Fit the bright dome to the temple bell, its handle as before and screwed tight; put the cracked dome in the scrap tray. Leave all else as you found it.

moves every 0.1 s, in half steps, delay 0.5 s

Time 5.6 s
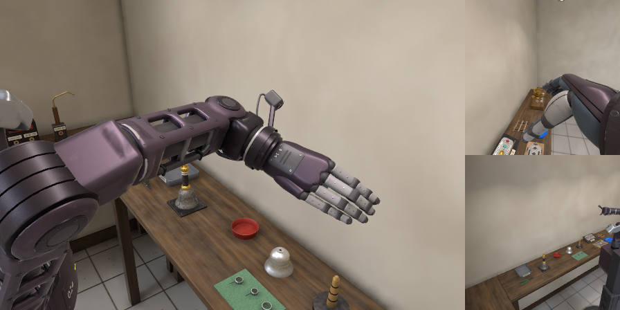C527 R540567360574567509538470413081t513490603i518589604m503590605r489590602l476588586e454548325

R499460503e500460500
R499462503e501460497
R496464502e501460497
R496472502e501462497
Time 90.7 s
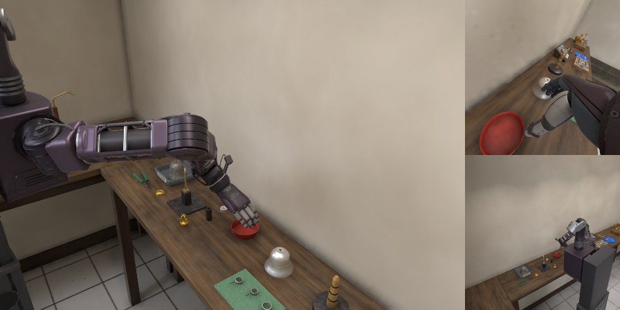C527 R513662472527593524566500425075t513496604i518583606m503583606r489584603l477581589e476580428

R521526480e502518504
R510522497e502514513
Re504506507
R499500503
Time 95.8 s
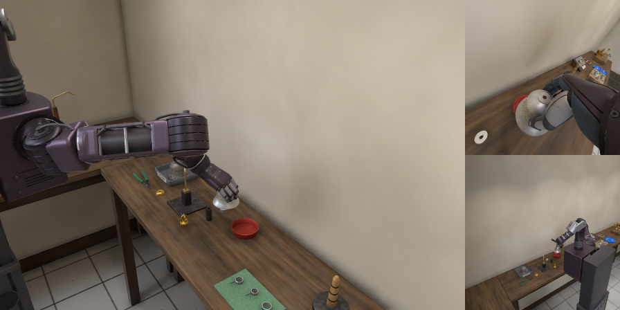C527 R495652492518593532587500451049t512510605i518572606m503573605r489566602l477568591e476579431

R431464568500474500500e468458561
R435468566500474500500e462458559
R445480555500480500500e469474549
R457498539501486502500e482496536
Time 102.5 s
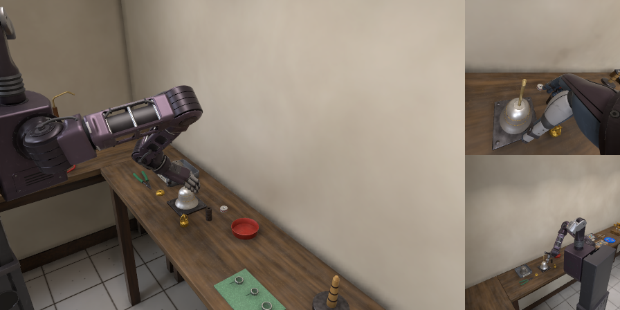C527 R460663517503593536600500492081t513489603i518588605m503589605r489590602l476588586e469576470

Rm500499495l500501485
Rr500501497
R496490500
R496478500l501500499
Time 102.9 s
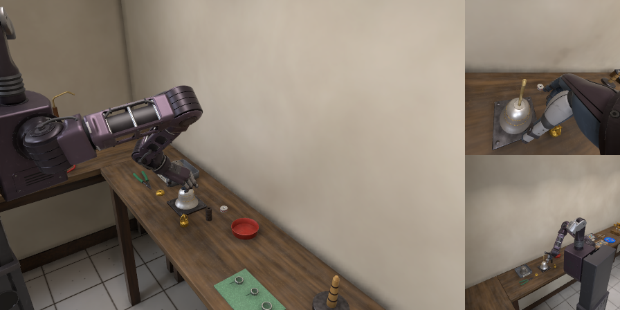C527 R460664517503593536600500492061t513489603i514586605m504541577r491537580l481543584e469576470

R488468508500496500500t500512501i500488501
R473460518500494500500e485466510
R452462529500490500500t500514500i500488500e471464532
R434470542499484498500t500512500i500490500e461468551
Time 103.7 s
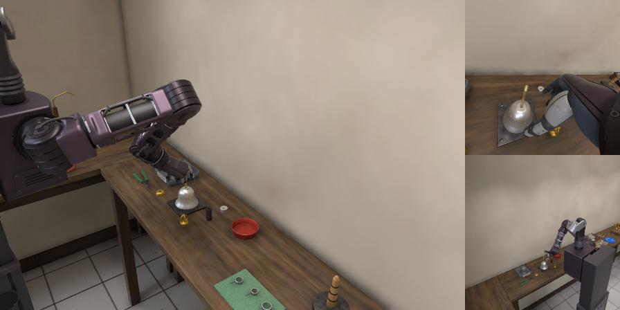C527 R457657518501593537600500495046t513499605i513577606m505537562r491534556l482533551e467571470

R468580547500494500500t499497500i499504500m500500501r500500501l500500501
R479582542500496500500
R487570531t499492501e484574521
R494550519
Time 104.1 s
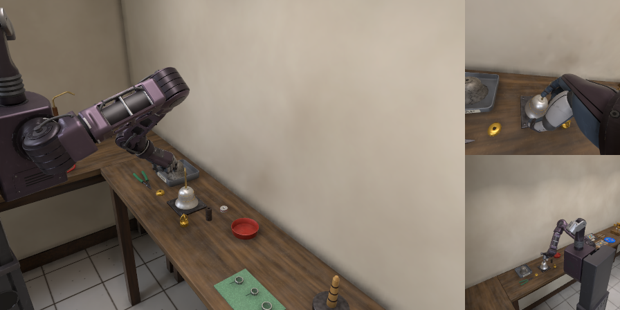C527 R443655529498594535600500507029t513510604i513567605m505537562r491534555l482533550e458569483

R497526508e506536495
R499510503
hold
hold
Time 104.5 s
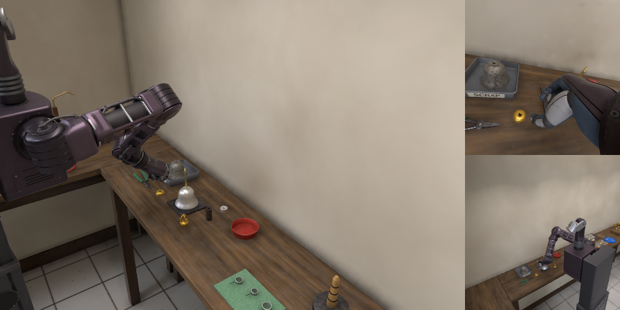C527 R435671539495594535599500513023t513515604i513564605m505537562r492534555l482533550e452584494

hold
hold
hold
R499500498
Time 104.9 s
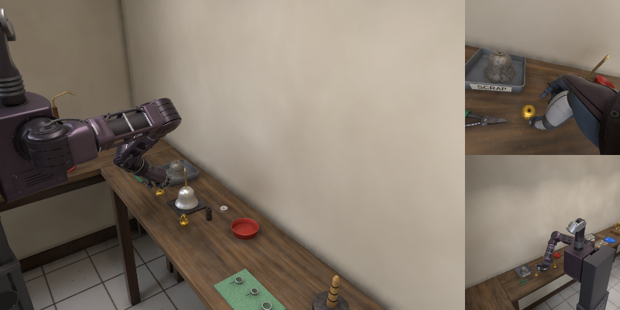C527 R434679542495594535599500514028t512511605i513567605m505537562r492534555l482533550e451593495

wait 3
R497512504
R497526508
R496536513e494540501
R494540514t500506500i500495500e497552495
R496532511
R499518507t500506500i500495500
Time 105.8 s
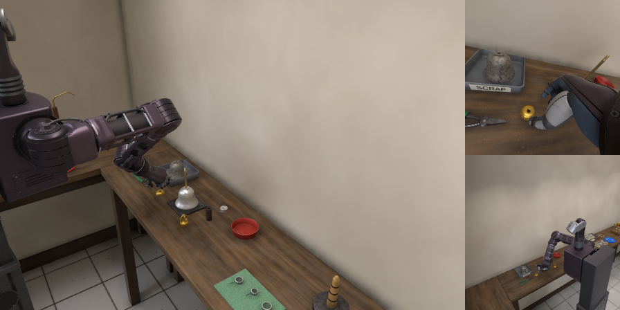C527 R434679542495594535599500513028t512511605i513567605m505537562r492534555l482533550e452593494

R499508503t500505500i500495500
Rt500504500i500495500
Rt500505500i500495500
R498502501t500501500i500499500
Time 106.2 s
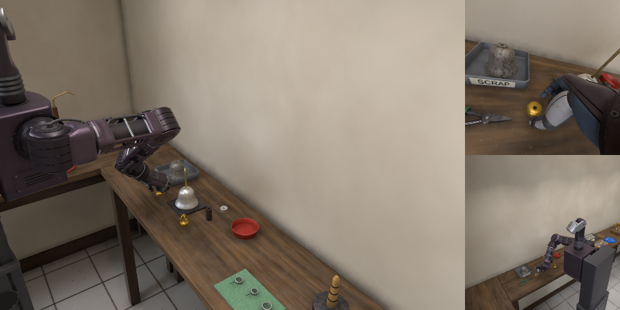C527 R434686544495594535599500513026t512513605i513566605m505537562r492534555l482533550e450601495

Rt501507499i501494499r500500499l500500499
Rt501512497i502489497m500500497r500500497l500500498
R498500501t501516496i502485496l501500498
R500488500l501501498
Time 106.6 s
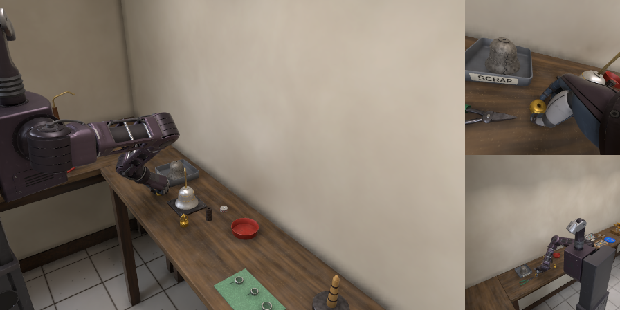C527 R434688545495594535599500513018t513518605i513560605m505537562r492534555l482533550e450604495

R500472500t501514497i501487497m500500497r500500498l501501498
R503448496t500509498i500492498r500500498
R507430492500502500500t500507499i500493499m500500497r500500498l500500498
R518420487500504500500m500500497r500500498l500500498
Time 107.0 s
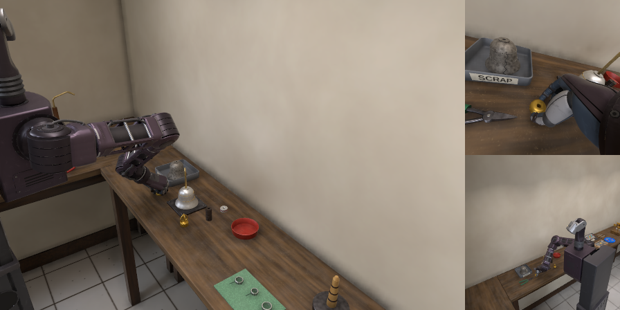C527 R433689545495594535599500513016t513519605i513558605m505537560r492534554l482533549e450604495

R530420479500506500500t501509498i501491498r500500498
R543422470500510500500t501511497i502490497m500501498r500501498l500500498
R550428462500512500500t501512497i502488497
R555432459500512500500t501514497i502487497m500501499r500501499l500501499e527426451
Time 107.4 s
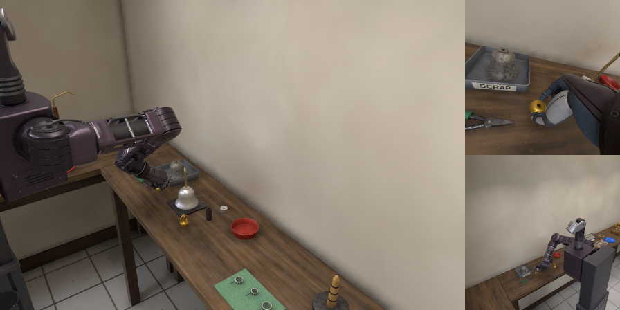C527 R434680545495594535599500513015t513520605i512558605m505537557r492534551l482534547e451599494

R555432459500514500500t501515496i502486496m500500499r500501499l500501499e507404461
R555434459499514498500i502485496e503404456
R551440463497512499500r500501499e508432449
R541460471498510501500t502513497i502487497e513462453
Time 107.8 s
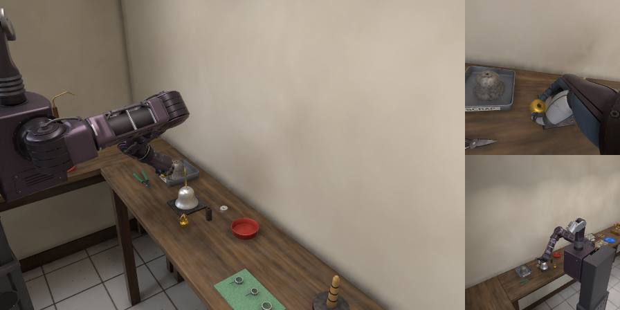C527 R442663540497594535600500507016t512520604i513558605m505537554r492534549l482534544e458585487

R531480478500508500500t501511497i501488497
R516504487t501510498i501490498
R504516496t501511497i502488497
R500514500t501513497i502487497
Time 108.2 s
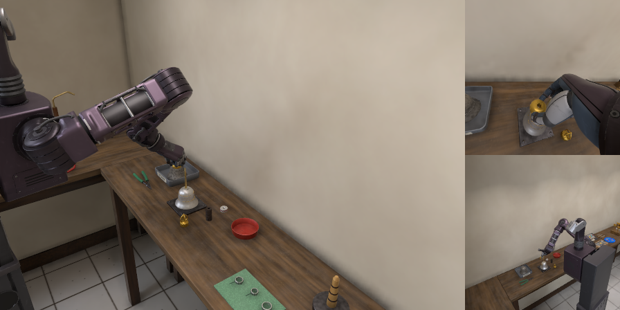C527 R455649530501593536600500498015t512520604i513558605m505538553r492535548l482535543e462567477

Rt500508498i501491498
Rt501507499i501493498
Rm500500501r500500501l500500501
hold
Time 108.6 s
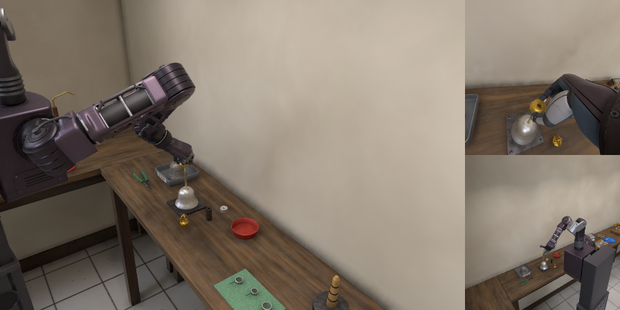C527 R461647526502594535600500493016t513520604i512558605m505538553r492536547l482535543e464562470

Rt500508499
R496498502
hold
hold
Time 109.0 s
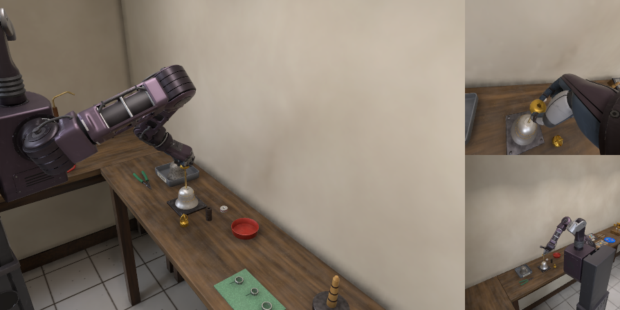C527 R461648526502594535600500493016t513519604i513558605m505538553r492536547l482535543e465564470

hold
R498500501
R498504501
R498506501
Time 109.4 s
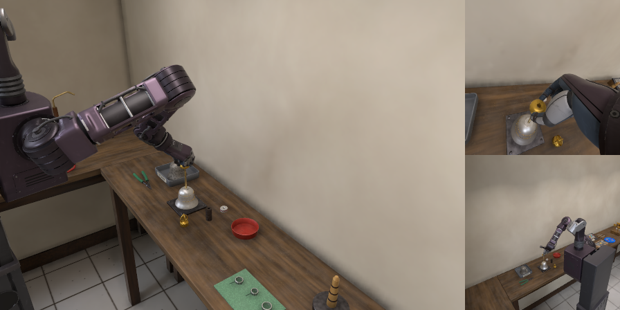C527 R461648526502594535600500493016t512519605i513558605m505538554r492536548l482535544e465564470

R497508499
R497508499
R497508499
R498510501
R496510502
R496506502
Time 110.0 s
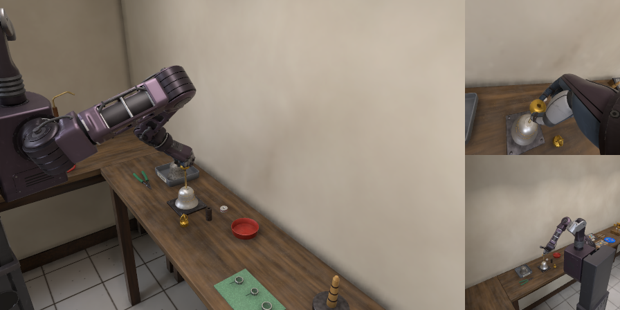C527 R461649526502594535600500493016t512519605i513558605m505538554r492536548l482535544e465565471

hold
Rt501508498i500493499m500500501
hold
hold
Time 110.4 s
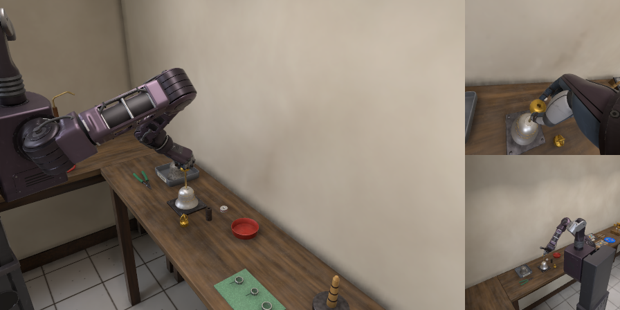C527 R461651526502594535600500493016t512519605i513558605m505538554r492536548l482535544e465566471

R497514499
R497532499
R498546501
R498554501
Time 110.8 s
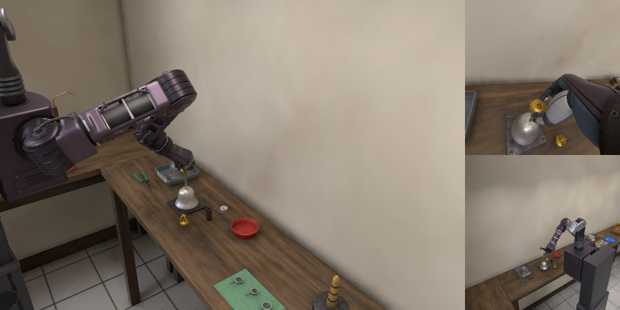C527 R461652526502594535600500493016t512520605i513559605m505538554r492536548l482535544e465567472

R497556499e500542518
R497552499e495538521
R497536499e497528513
R497520499
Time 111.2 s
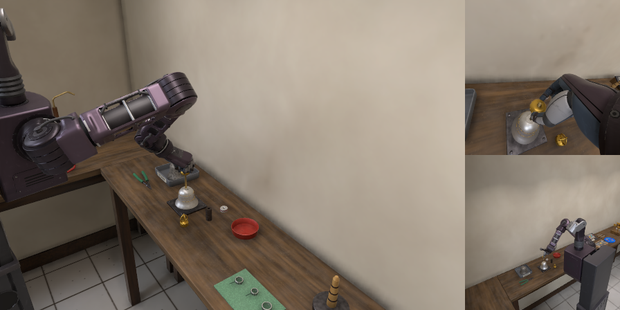C527 R461655526502594535600500493016t513520604i512559605m505537555r492536548l482535544e465570473

hold
hold
Ri501491498
Rt501510498i502489497m500500499
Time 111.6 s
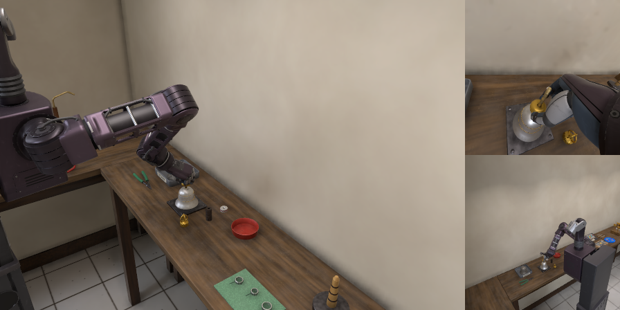C527 R461667526502594535600500493016t513520604i512559605m505537555r492536548l482535544e465579477

Rt500508498i501491498r500500499
Rt500503500i500498500r500500499
Rt500499500i500502500m500500501r500500501
Rt500497500i500504500m500500501r500500501
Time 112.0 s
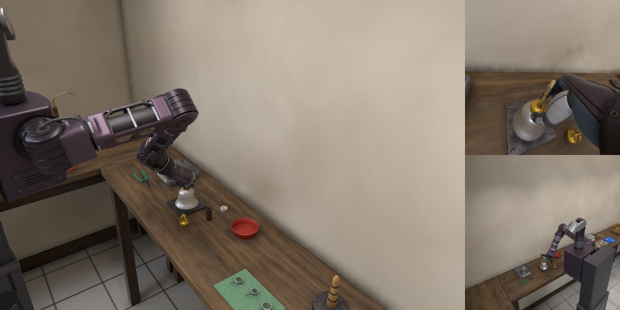C527 R461670526502594535600500493016t513520604i512559605m505537555r492536548l482535544e465581477

Rt500495500i500505500
R498500501t500494500i500506500m500499503r500499502l500500501
Rt499496500i500504500m500500505r500499504l501498504
Rm500499506r499500503l500499503
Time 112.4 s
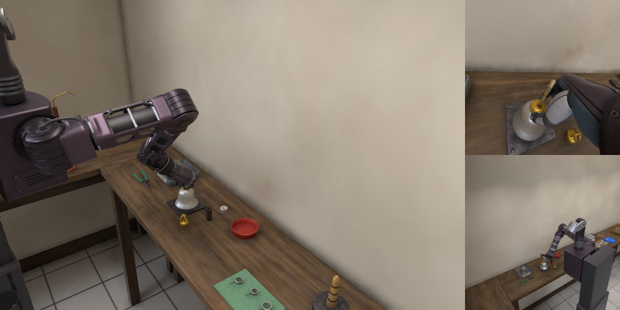C527 R461670526502594535600500493017t513519605i512559605m505537554r492536548l482535544e465581477

R497496499m500500504r499500503l500500502
R498486496m500500503r500500502l500500501
R497472490l500500501
R503460479r500500501l500500501
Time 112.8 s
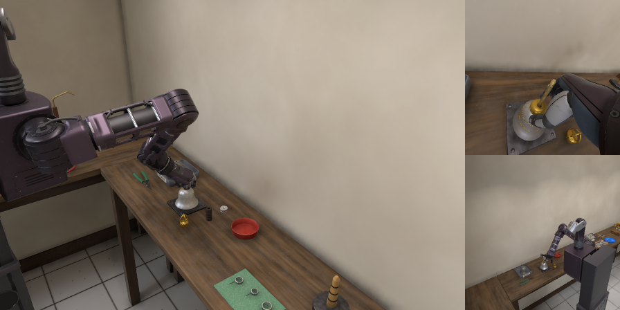C527 R461670526502594535600500493025t513514605i512565605m505537556r492535550l481535545e465581477

R511458468t500504500i500496500r500499502l501499502
R530478454498502501500t501505500i501495500r500499501
R547504443t500504500i500497500r500499501
R560518432497502499500t500505499i500495499e536522415
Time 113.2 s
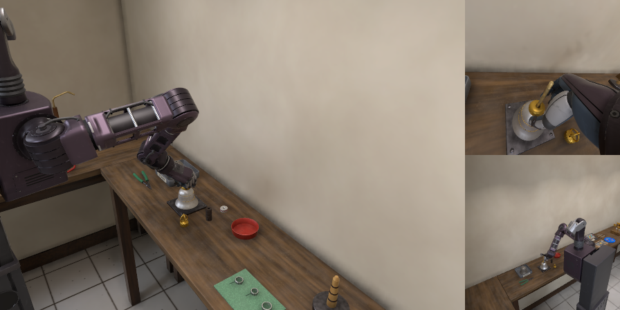C527 R461668526502594535600500493026t512512605i512566605m505537562r492535553l482534548e466580477

R564524430t500501500i500499500e541540390
R557528440t500499500e532550394
R544530458497500499500i500502500e518554420
R526532480t500499500i500501500e509548455
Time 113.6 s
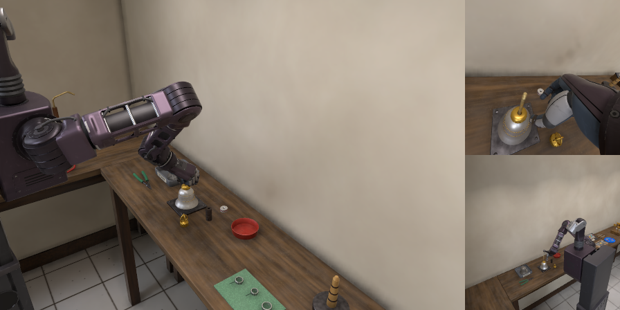C527 R466662517502594535600501492021t513516605i513562605m505537562r492534555l482533550e469574469

R510528497e504542480
R502516504
hold
hold
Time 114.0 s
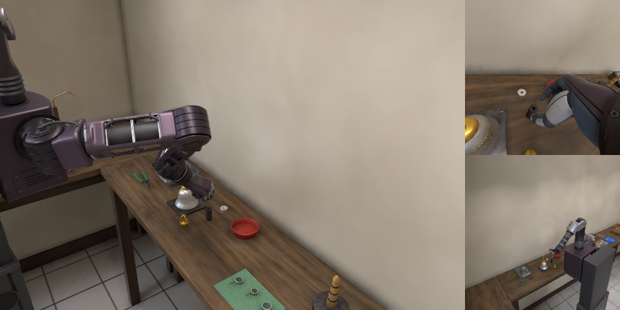C527 R479668504502594534600500492019t512517604i513561605m505537562r492534555l482533550e476581448

hold
R497512504
R498526510
R498536514
